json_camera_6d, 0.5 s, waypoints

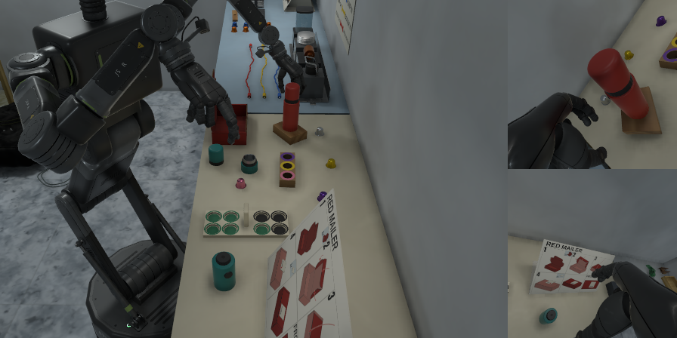R -89 -89 964, -1 79 61, 80 37 -47, 96, tips 15 -12 123, 24 105 124, 6 106 125, -10 40 66, -22 39 59. L 136 -293 1754, -1 79 61, -88 -30 37, 42, tips 15 -18 124, 24 -75 125, 6 -75 125, -10 -40 66, -21 -39 60. Base. Camera 1778, 0 -79 -61
{"right": {"position": [-0.089, -0.089, 0.964], "rotation": [0.595, -0.490, 0.637, 0.804, 0.369, -0.466], "gripper": 0.096, "thumb": [0.015, -0.012, 0.123], "index": [0.024, 0.105, 0.124], "middle": [0.006, 0.106, 0.125], "ring": [-0.010, 0.040, 0.066], "little": [-0.022, 0.039, 0.059]}, "left": {"position": [0.136, -0.293, 1.754], "rotation": [-0.475, 0.534, -0.699, -0.880, -0.298, 0.370], "gripper": 0.042, "thumb": [0.015, -0.018, 0.124], "index": [0.024, -0.075, 0.125], "middle": [0.006, -0.075, 0.125], "ring": [-0.010, -0.040, 0.066], "little": [-0.021, -0.039, 0.060]}, "base": [0.000, 0.000, 0.000]}

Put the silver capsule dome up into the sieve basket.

{"right": {"position": [-0.089, -0.088, 0.963], "rotation": [0.595, -0.489, 0.638, 0.804, 0.368, -0.467], "gripper": 0.096, "thumb": [0.015, -0.012, 0.123], "index": [0.023, 0.106, 0.124], "middle": [0.006, 0.106, 0.125], "ring": [-0.010, 0.040, 0.066], "little": [-0.022, 0.039, 0.059]}, "left": {"position": [0.214, -0.229, 1.734], "rotation": [-0.878, 0.290, -0.380, -0.478, -0.537, 0.695], "gripper": 0.042, "thumb": [0.015, -0.018, 0.124], "index": [0.024, -0.075, 0.125], "middle": [0.006, -0.075, 0.125], "ring": [-0.010, -0.040, 0.066], "little": [-0.021, -0.039, 0.059]}, "base": [0.000, 0.000, 0.000]}
